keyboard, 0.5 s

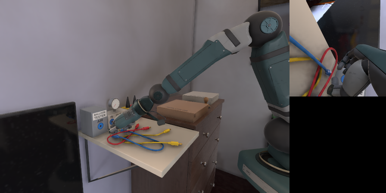R -105 259 580, -33 72 61, -84 7 -54, 11, tips 17 29 106, 18 65 108, 6 44 75. Base. Camera 298, 0 19 98, 100 0 0

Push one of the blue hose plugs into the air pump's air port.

> a3 f13 w3
